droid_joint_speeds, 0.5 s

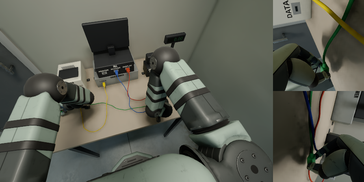R joints 102 -4 12 124 69 61 12, 441 -283 25, 29 -65 -70, 91 41 0, 3, tips 13 27 104, 13 50 105, 5 37 55, -8 34 49. L joints 101 -10 8 84 60 2 9, 515 319 28, -28 66 -69, -92 -39 0, 4, tips 13 -27 104, 13 -49 105, 5 -37 53, -8 -35 48. Torso joints 763. Base. Head -17 56. Camera 124 -21 664, 53 -16 -83, -29 -96 0

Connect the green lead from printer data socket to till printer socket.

[0.50, -0.02, 0.26, 0.21, -0.30, -0.15, -0.54, 1.00, -0.002, -0.010, 0.007, -0.002, 0.008, 0.006, 0.000, 0.002, -0.001, 0.000, 0.004, -0.004, 0.47, 0.04, -0.05, 0.83, -0.35, 0.83, -0.22, 1.00, -0.002, 0.012, 0.007, -0.003, -0.009, 0.008, 0.000, 0.000, 0.000, 0.000, -0.002, -0.002, 0.000, 0.000, 0.000, 0.000, 0.00, 0.00]
